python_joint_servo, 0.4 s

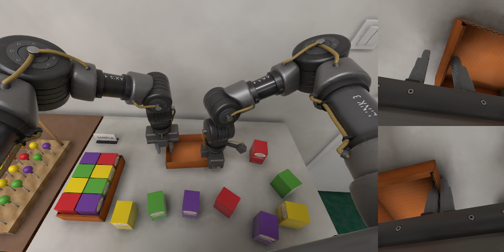R joints 96 21 -116 117 -66 -6 102, 433 -155 17, 1 0 -100, -99 13 -1, 1. L joints 100 -4 -120 84 -62 13 -5, 518 13 38, 0 2 -100, -7 -100 -2, 38. Torso joints 688. Base. Head -10 47. Camera 128 -14 584, 67 -12 -73, -18 -98 0
right.servo_j([1.679, 0.359, -2.028, 2.050, -1.153, -0.105, 1.775])
right.gripper.move(0.001)
left.servo_j([1.752, -0.070, -2.093, 1.472, -1.074, 0.234, -0.087])
left.gripper.move(0.038)
torso.move(0.688)
base.move(0.000, 0.000, 0.000)
head.move(-0.177, 0.822)

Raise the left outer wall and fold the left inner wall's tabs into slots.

right.servo_j([1.665, 0.363, -2.034, 2.043, -1.148, -0.114, 1.765])
right.gripper.move(0.000)
left.servo_j([1.728, -0.213, -2.099, 1.223, -1.300, 0.400, 0.283])
left.gripper.move(0.080)
